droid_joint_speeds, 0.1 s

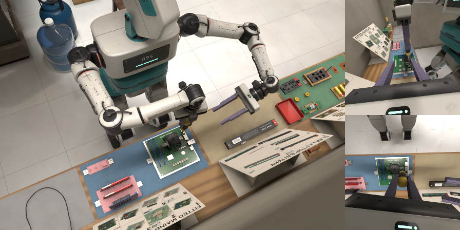R joints 96 1 -80 84 -85 100 -86, 411 63 206, 1 0 -100, 18 98 0, 28. L joints 55 69 -52 93 -40 75 -76, 447 209 225, -1 -90 -43, -100 1 0, 58. Torso joints 350. Base. Camera 770 -302 1335, -34 27 -90, 46 89 9

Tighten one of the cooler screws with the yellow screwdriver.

[-0.04, 0.00, 0.04, 0.00, -0.03, 0.02, -1.79, 1.00, 0.00, 0.00, 0.00, 0.00, 0.00, 0.00, 0.00, 0.55, 0.000, 0.000, 0.000, 0.00]
